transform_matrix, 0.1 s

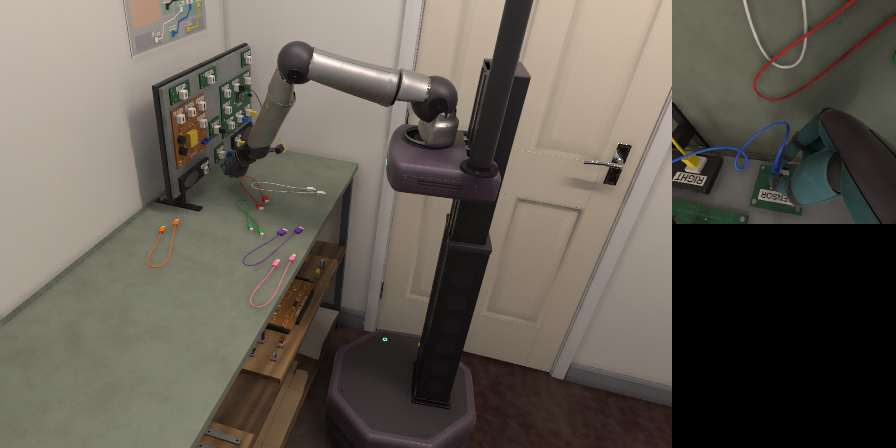R 684 -218 939, 69 -73 -3, 7 11 -99, 1, tips 14 34 125, 16 55 126, 6 45 63, -10 44 55, -22 42 50. Base. Camera 144 1252 1667, 9 -84 -53, -99 -15 7
matrix: -0.724 0.069 0.686 0.684 -0.678 0.113 -0.727 -0.218 -0.128 -0.991 -0.035 0.939; gripper: 0.001; thumb: 0.014 0.034 0.125; index: 0.016 0.055 0.126; middle: 0.006 0.045 0.063; ring: -0.010 0.044 0.055; little: -0.022 0.042 0.050
base: 0.000 0.000 0.000

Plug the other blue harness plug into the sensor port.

matrix: -0.715 0.047 0.698 0.686 -0.692 0.099 -0.715 -0.218 -0.102 -0.994 -0.038 0.940; gripper: 0.000; thumb: 0.018 0.064 0.112; index: 0.022 0.026 0.111
